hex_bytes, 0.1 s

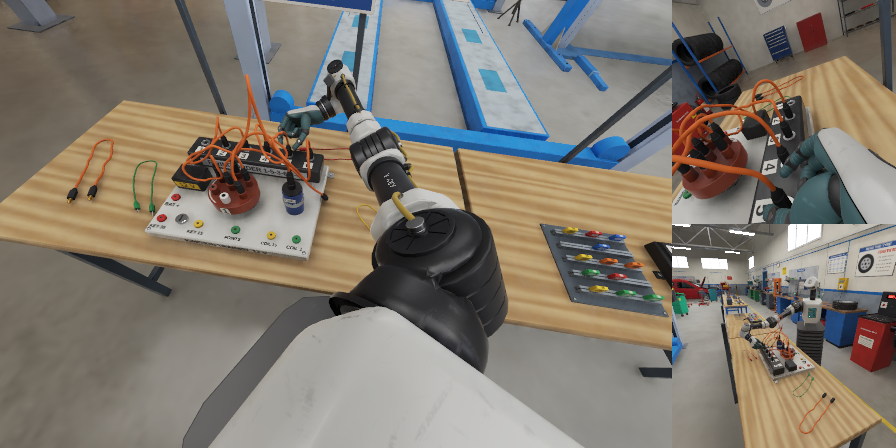R -118 457 571, -34 53 -78, -92 -1 40, 19, tips 16 23 125, 15 71 125, 6 44 69, -10 40 61, -21 40 55. Base. Head -52 55. Camera 579, 5 85 53, 100 -6 0

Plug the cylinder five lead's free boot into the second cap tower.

800800800800800800D268008008008008008008008008008017FC80C7F980481A800800800800800
